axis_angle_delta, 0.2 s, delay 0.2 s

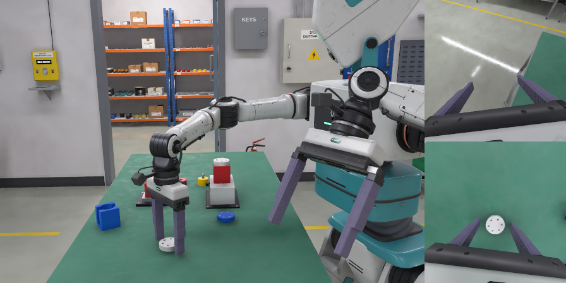R 594 -75 20, 0 0 -100, 30 -95 0, 86. L 472 353 223, 52 14 -84, 26 -97 0, 128. Base. Camera 820 850 521, -34 -91 -24, -93 36 -2

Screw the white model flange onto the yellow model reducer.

right position: 0.0 -0.1 0.0; gripper: 3.6
base: 0.0 0.0 0.0
